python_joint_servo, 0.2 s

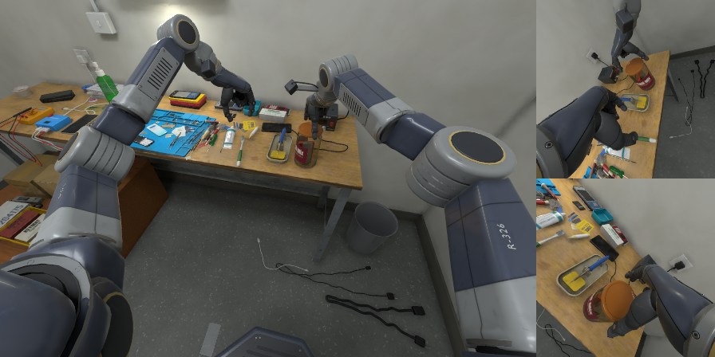R joints -7 97 -91 23 81 -61 17, 737 11 163, 0 -3 -100, 97 26 0, 96, tips 15 -12 123, 24 105 125, 6 106 125, -10 41 63, -22 39 56. L joints 33 90 -55 49 88 -86 -35, 647 225 227, 0 0 -100, -65 76 0, 30, tips 15 -16 124, 15 -78 126, 7 -44 74, -10 -40 66, -21 -39 60. Torso joints 446. Camera 113 19 548, 67 15 -73, 22 -98 0
right.servo_j([-0.121, 1.692, -1.583, 0.402, 1.418, -1.064, 0.300])
right.gripper.move(0.096)
right.move_thumb(0.015, -0.012, 0.123)
right.move_index(0.024, 0.105, 0.125)
right.move_middle(0.006, 0.106, 0.125)
right.move_ring(-0.010, 0.041, 0.063)
right.move_little(-0.022, 0.039, 0.056)
left.servo_j([0.579, 1.578, -0.959, 0.861, 1.541, -1.498, -0.607])
left.gripper.move(0.030)
left.move_thumb(0.015, -0.016, 0.124)
left.move_index(0.015, -0.078, 0.126)
left.move_middle(0.007, -0.044, 0.074)
left.move_ring(-0.010, -0.040, 0.066)
left.move_little(-0.021, -0.039, 0.060)
torso.move(0.446)

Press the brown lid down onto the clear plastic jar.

right.servo_j([-0.128, 1.738, -1.555, 0.379, 1.422, -1.114, 0.273])
right.move_thumb(0.015, -0.011, 0.123)
right.move_index(0.024, 0.106, 0.125)
right.move_middle(0.006, 0.107, 0.125)
right.move_ring(-0.010, 0.042, 0.064)
right.move_little(-0.022, 0.039, 0.059)
left.servo_j([0.579, 1.577, -0.959, 0.862, 1.541, -1.498, -0.606])
left.move_thumb(0.015, -0.015, 0.124)
left.move_index(0.015, -0.078, 0.125)
